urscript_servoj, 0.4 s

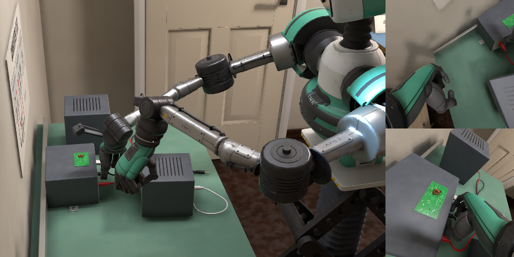R joints 72 14 -80 45 -137 89 -49, 633 -196 817, 17 13 -98, -4 -99 -14, 11, tips 17 29 107, 17 65 108, 6 44 74, -10 40 65, -21 39 59. L joints 84 27 -81 84 64 -87 68, 546 66 955, -34 -7 -94, -92 -21 34, 10, tips 17 -29 107, 17 -65 108, 7 -44 74, -10 -40 66, -21 -39 60. Torso joints 286. Base. Camera 647 1110 1710, -18 -85 -49, -98 18 5
servoj([1.2564, 0.2381, -1.3985, 0.7933, -2.3958, 1.5463, -0.8483]) # right
rq_move(225) # right
set_thumb([0.017, 0.029, 0.107]) # right
set_index([0.017, 0.065, 0.108]) # right
set_middle([0.006, 0.044, 0.074]) # right
set_ring([-0.010, 0.040, 0.065]) # right
set_little([-0.021, 0.039, 0.059]) # right
servoj([1.4689, 0.4727, -1.4139, 1.4621, 1.1246, -1.5167, 1.1950]) # left
rq_move(227) # left
set_thumb([0.017, -0.029, 0.107]) # left
set_index([0.017, -0.065, 0.108]) # left
set_middle([0.007, -0.044, 0.074]) # left
set_ring([-0.010, -0.040, 0.066]) # left
set_little([-0.021, -0.039, 0.060]) # left
set_torso([0.286])
set_base([0.000, 0.000, 0.0000])

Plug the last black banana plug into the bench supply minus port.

servoj([1.2890, 0.3335, -1.3849, 0.9821, -2.3723, 1.6523, -0.8138]) # right
rq_move(226) # right
set_thumb([0.018, 0.029, 0.107]) # right
set_index([0.018, 0.065, 0.108]) # right
set_little([-0.021, 0.040, 0.059]) # right
rq_move(226) # left
set_thumb([0.017, -0.029, 0.106]) # left
set_index([0.018, -0.066, 0.108]) # left
set_middle([0.007, -0.044, 0.073]) # left
set_little([-0.021, -0.039, 0.059]) # left
set_base([0.000, 0.000, 0.0002])
